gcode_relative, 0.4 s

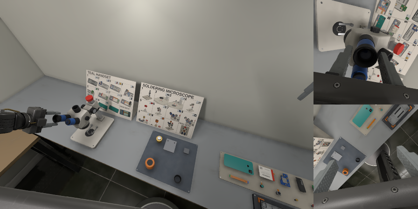R 391 -409 1371, 0 0 -100, -77 -64 0, 110. L 455 578 1074, 64 -15 -76, 73 -18 65, 49. Base. Head 7 48. Camera 129 10 1628, 66 8 -75, 12 -99 0

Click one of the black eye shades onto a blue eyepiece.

T2 G91 G1 X-12.7 Y1.8 Z15.1
